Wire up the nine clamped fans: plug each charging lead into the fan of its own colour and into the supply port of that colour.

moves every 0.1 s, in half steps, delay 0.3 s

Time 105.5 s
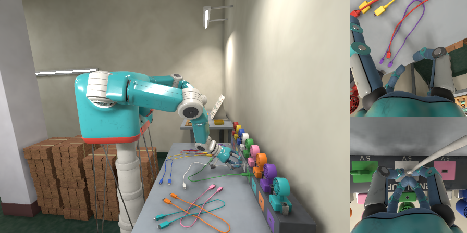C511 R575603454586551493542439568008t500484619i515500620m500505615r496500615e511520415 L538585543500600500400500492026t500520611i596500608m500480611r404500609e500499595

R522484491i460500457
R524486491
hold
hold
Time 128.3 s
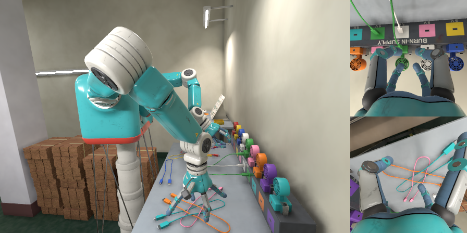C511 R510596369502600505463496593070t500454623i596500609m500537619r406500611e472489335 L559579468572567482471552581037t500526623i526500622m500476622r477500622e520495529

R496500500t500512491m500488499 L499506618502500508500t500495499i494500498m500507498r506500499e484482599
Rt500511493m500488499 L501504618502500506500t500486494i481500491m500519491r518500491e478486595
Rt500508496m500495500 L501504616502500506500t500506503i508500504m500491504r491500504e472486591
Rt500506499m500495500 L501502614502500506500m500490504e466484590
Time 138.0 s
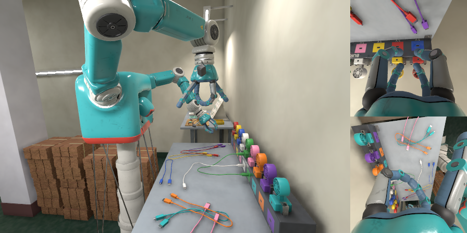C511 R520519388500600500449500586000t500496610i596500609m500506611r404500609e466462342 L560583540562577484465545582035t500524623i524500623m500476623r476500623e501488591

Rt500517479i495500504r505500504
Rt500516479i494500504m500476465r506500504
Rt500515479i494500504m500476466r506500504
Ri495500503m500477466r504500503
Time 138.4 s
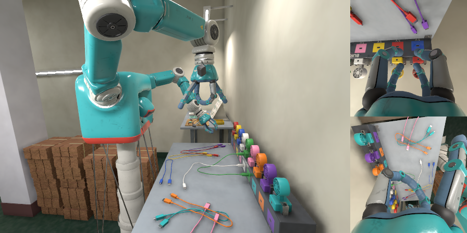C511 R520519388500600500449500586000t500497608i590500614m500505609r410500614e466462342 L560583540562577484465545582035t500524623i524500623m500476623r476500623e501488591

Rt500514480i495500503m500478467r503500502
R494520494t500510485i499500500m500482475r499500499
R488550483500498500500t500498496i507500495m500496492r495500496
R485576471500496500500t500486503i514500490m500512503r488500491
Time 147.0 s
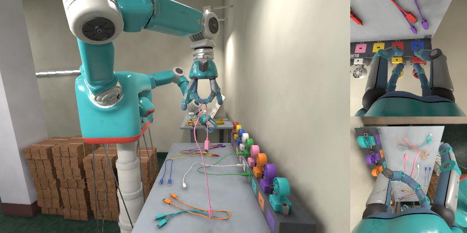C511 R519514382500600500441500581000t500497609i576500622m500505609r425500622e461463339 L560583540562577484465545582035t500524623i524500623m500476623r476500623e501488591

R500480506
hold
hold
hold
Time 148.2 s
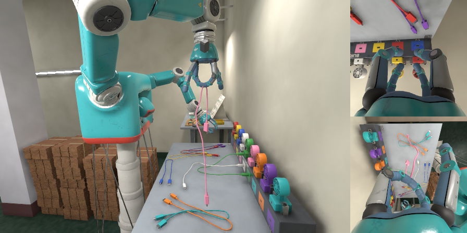C511 R520505385499600500441500581000t500497609i576500622m500505609r425500622e463459342 L560583540562577484465545582035t500524623i524500623m500476623r476500623e501488591

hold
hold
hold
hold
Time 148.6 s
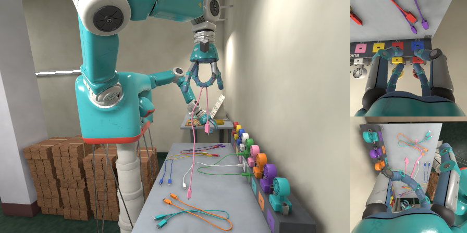C511 R520505385499600500441500581000t500497609i576500622m500505609r425500622e463459342 L560583540562577484465545582035t500524623i524500623m500476623r476500623e501488591

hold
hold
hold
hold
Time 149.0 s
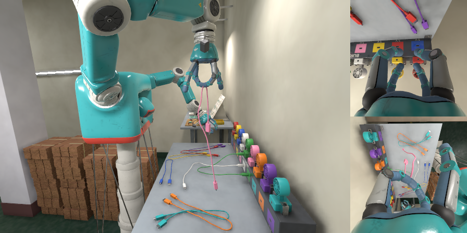C511 R520505385499600500441500581000t500497609i576500622m500505609r425500622e463459342 L560583540562577484465545582035t500524623i524500623m500476623r476500623e501488591

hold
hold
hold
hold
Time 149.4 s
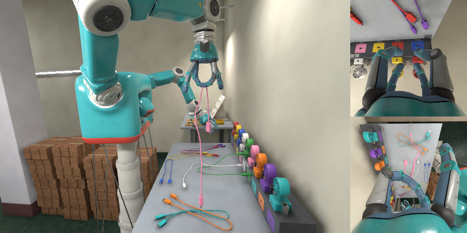C511 R520505385499600500441500581000t500497609i576500622m500505609r425500622e463459342 L560583540562577484465545582035t500524623i524500623m500476623r476500623e501488591

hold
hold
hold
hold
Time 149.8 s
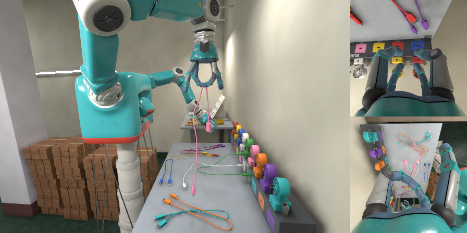C511 R520505385499600500441500581000t500497609i576500622m500505609r425500622e463459342 L560583540562577484465545582035t500524623i524500623m500476623r476500623e501488591

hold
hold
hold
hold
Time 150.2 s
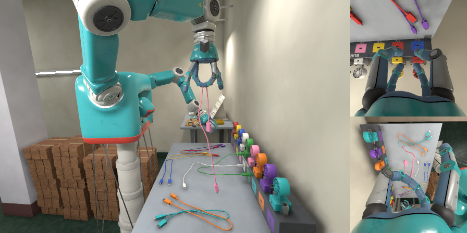C511 R520505385499600500441500581000t500497609i576500622m500505609r425500622e463459342 L560583540562577484465545582035t500524623i524500623m500476623r476500623e501488591

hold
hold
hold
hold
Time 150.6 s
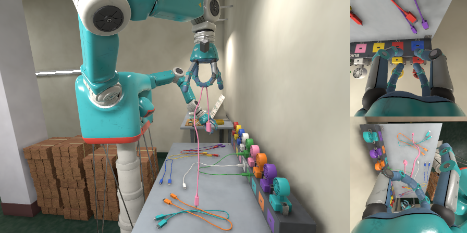C511 R520505385499600500441500581000t500497609i576500622m500505609r425500622e463459342 L560583540562577484465545582035t500524623i524500623m500476623r476500623e501488591

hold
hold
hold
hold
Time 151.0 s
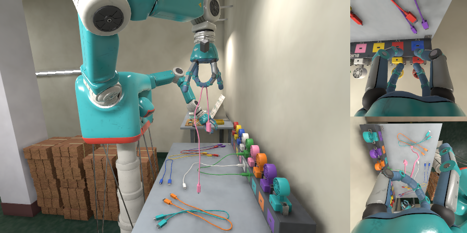C511 R520505385499600500441500581000t500497609i576500622m500505609r425500622e463459342 L560583540562577484465545582035t500524623i524500623m500476623r476500623e501488591

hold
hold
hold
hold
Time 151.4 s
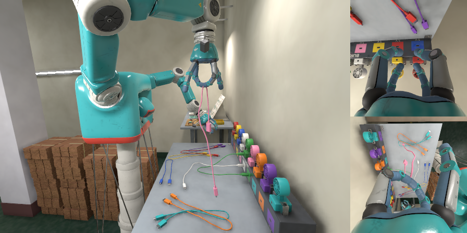C511 R520505385499600500441500581000t500497609i576500622m500505609r425500622e463459342 L560583540562577484465545582035t500524623i524500623m500476623r476500623e501488591

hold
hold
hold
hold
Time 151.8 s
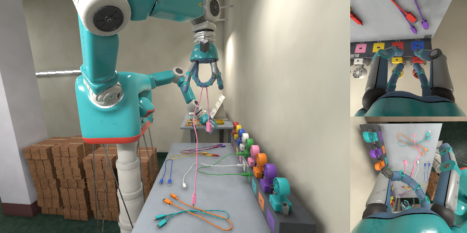C511 R520505385499600500441500581000t500497609i576500622m500505609r425500622e463459342 L560583540562577484465545582035t500524623i524500623m500476623r476500623e501488591

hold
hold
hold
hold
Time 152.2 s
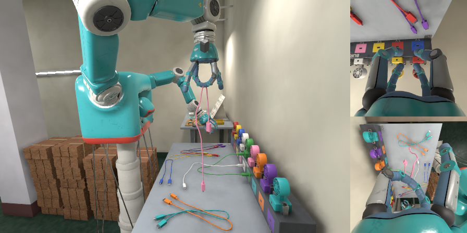C511 R520505385499600500441500581000t500497609i576500622m500505609r425500622e463459342 L560583540562577484465545582035t500524623i524500623m500476623r476500623e501488591

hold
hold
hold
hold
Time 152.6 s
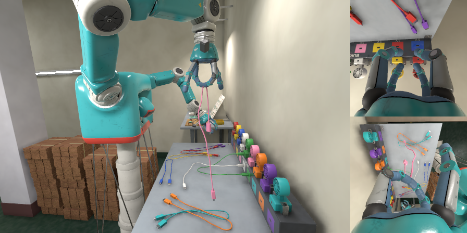C511 R520505385499600500441500581000t500497609i576500622m500505609r425500622e463459342 L560583540562577484465545582035t500524623i524500623m500476623r476500623e501488591

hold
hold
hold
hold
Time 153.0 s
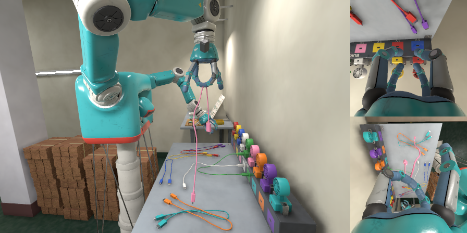C511 R520505385499600500441500581000t500497609i576500622m500505609r425500622e463459342 L560583540562577484465545582035t500524623i524500623m500476623r476500623e501488591

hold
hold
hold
R501498504
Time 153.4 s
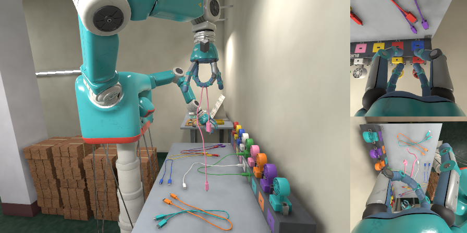C511 R520505385499600500441500581000t500497609i576500622m500505609r425500622e463459342 L560583540562577484465545582035t500524623i524500623m500476623r476500623e501488591

R512502519
R524506538
R529506546
R531506545
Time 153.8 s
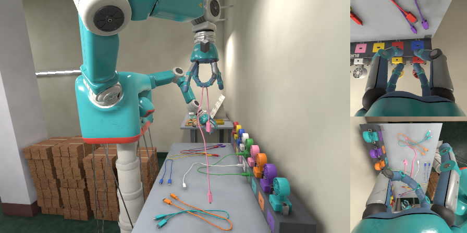C511 R520505386500600500441500581000t500497609i576500622m500505609r425500622e463459342 L559583540562577484465545582035t500524623i524500623m500476623r476500623e501488591

R535508554e544486541
R543510566e554486552
R551512578e563492562
R554516582e565498568
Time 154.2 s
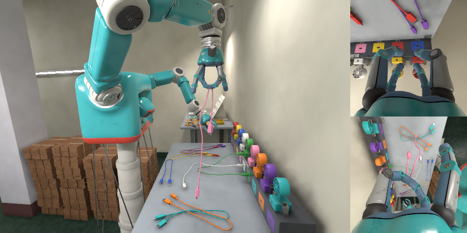C511 R527507395499600500441500581000t500497609i576500622m500505609r425500622e472458348 L560583540562577484465545582035t500524623i524500623m500476623r476500623e501488591

R554520580e564504570
R549522579e557510570
R538528574e549514562
R523532568e537514553
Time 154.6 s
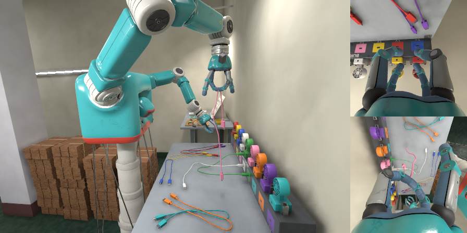C511 R541511414499600499441500581000t500497609i576500622m500505609r425500622e488456365 L560583540562577484465545582035t500524623i524500623m500476623r476500623e501488591

R506534561e528512542
R491534553e520510531
R481540548e515510522
R472548544e512510517
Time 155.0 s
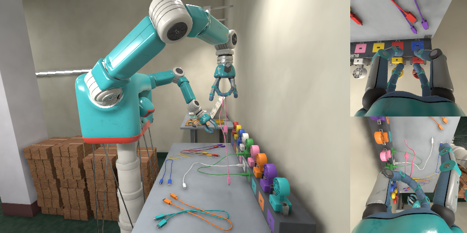C511 R547518427499600499441500581000t500497609i576500622m500505609r425500622e496458376 L560583540562577484465545582035t500524623i524500623m500476623r476500623e501488591

R452556536e506506506
R434558529502500499500e502502499
R424556524e499502498
R424556524e502504506
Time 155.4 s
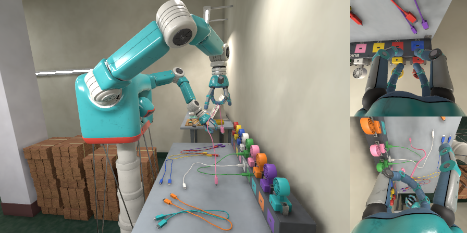C511 R541530439500600499441500581000t500497609i576500622m500505609r425500622e500461382 L560583540562577484465545582035t500524623i524500623m500476623r476500623e501488591

R435560528e510508520
R448564535
R467562542
R483562545
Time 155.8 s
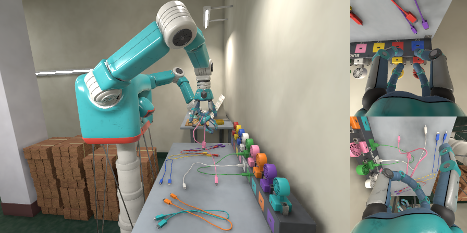C511 R527541444500600500441500581000t500497609i576500622m500505609r425500622e500461382 L559583540562577484465545582035t500524623i524500623m500476623r476500623e501488591

R498560547
R508556548500500500500
R529550547e522542556
R550544547e520548557
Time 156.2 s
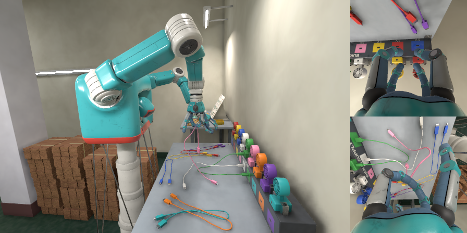C511 R522557454500600500441500581000t500497609i576500622m500505609r425500622e506468394 L560583540562577484465545582035t500524623i524500623m500476623r476500623e501488591

R566538544e518554551
R569536541
R561536536
R549538531
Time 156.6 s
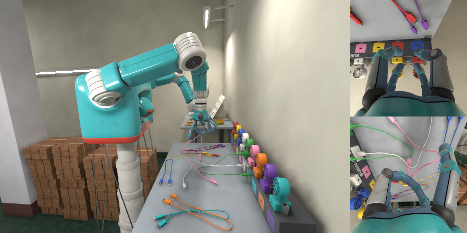C511 R532568464500600500441500581000t500497609i576500622m500505609r425500622e511479405 L560583540562577484465545582035t500524623i524500623m500476623r476500623e501488591

R530532524
R512530519
R499536517
R488546516
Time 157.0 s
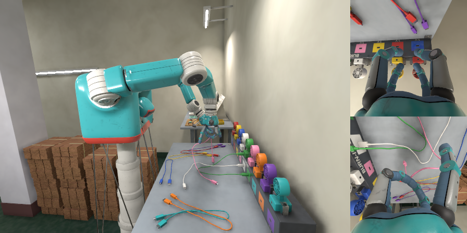C511 R543576471499600500441500581000t500497609i576500622m500505609r425500622e513491414 L560583540562577484465545582035t500524623i524500623m500476623r476500623e501488591

R464552518e498524520
R436556516e498516520
R427554514e496512516
R433552512e496516520
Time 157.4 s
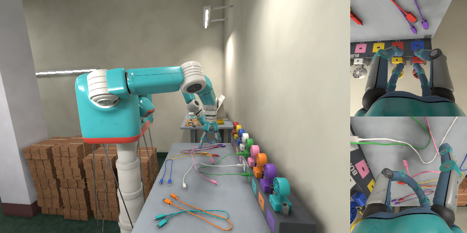C511 R542585474500600500441500581000t500497609i576500622m500505609r425500622e513496417 L560583540562577484465545582035t500524623i524500623m500476623r476500623e501488591

R444550509e495520518
R452548507e495524518
R462542505e495522516
R468538504e495522516
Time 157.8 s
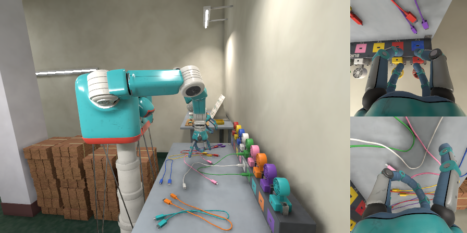C511 R526599477500600500441500581000t500497609i576500622m500505609r425500622e512501423 L560583540562577484465545582035t500524623i524500623m500476623r476500623e501488591

R478530505
R486524502m500472465
R494512500t500512487i505500498m500479477r495500497
Rt500496498i512500494m500497494r486500492
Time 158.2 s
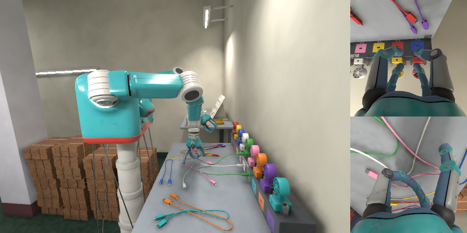C511 R520608478500600500441500581000t500497609i576500622m500505609r425500622e510506426 L560583540562577484465545582035t500524623i524500623m500476623r476500623e501488591

Rt500485502i516500491m500513501r486500492
Rt500484502m500517502r489500493
Rt500486503i508500494m500517504r491500493
Rt500494501i506500495m500509502r492500494
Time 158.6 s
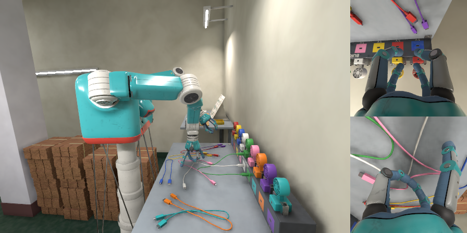C511 R519609478500600500441500581001t500492609i586500617m500506608r414500617e510507426 L560583540562577484465545582035t500524623i524500623m500476623r476500623e501488591

Rt500499501i505500496m500502501
Rt500501500
Rm500499500
R500494500
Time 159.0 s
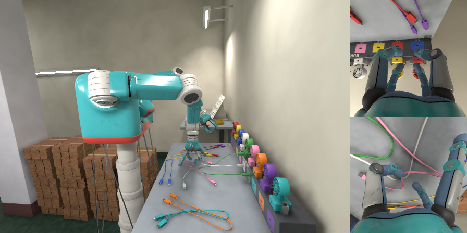C511 R519609478500600500441500581028t500479611i595500610m500521611r404500609e510507426 L560583540562577484465545582035t500524623i524500623m500476623r476500623e501488591

R499476496
R497452490r498500498
R499432475500494500500
R501422456500486500500e509428455
R501430429500478500500e508428437
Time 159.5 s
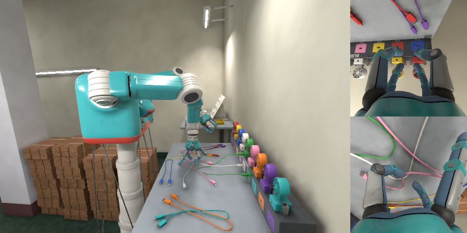C511 R519607478500600500441500581027t500480611i596500609m500520611r405500610e511506426 L560583540562577484465545582035t500524623i524500623m500476623r476500623e501488591

R503450407500474500500t500504500m500496500r499500499e506442417
R504468396500474500500t500505500m500495500e501458410
R506478391500472500500m500495500e496468407
R504482390500470500500t500500499m500499500r498500498e490472407
